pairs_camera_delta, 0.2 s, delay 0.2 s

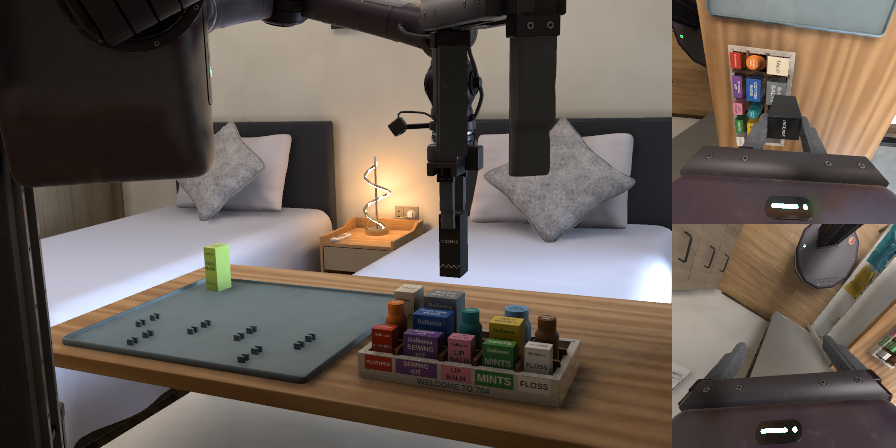R 93 -49 471, 4 98 19, -20 -18 96, 110. L 184 -9 1193, 4 98 19, 43 -19 88, 43. Base. Camera 448, -4 -98 -19

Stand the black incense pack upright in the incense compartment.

R: position x=+0 y=+0 z=-1 | L: position x=+36 y=+21 z=-36 rotation rx=-0.5 ry=+0.7 rz=+0.2 grip=-3 | base forward=+0 left=+0 turn_left=+0.0
